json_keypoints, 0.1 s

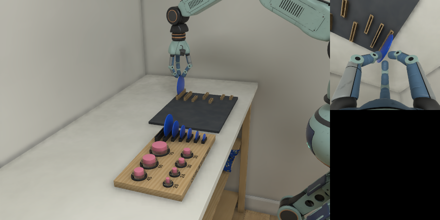R 593 -196 113, 0 0 -100, 100 0 0, 18, tips 0 -17 146, 14 8 146, -15 8 147. Base. Camera 122 1093 504, 36 -85 -38, -93 -38 -4
{"arm": {"points": [593.8, -196.2, 233.3, 574.5, -196.4, 113.4, 612.2, -196.5, 113.2], "thumb": [0.0, -17.1, 146.5], "index": [14.2, 8.3, 146.2], "middle": [-14.7, 8.5, 146.7]}, "base": [0.0, 0.0, 0.000]}

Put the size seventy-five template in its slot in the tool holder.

{"arm": {"points": [593.7, -196.2, 225.3, 574.5, -196.4, 105.4, 612.2, -196.5, 105.2], "thumb": [0.0, -16.7, 146.5], "index": [14.3, 8.3, 146.1], "middle": [-14.7, 8.6, 146.7]}}
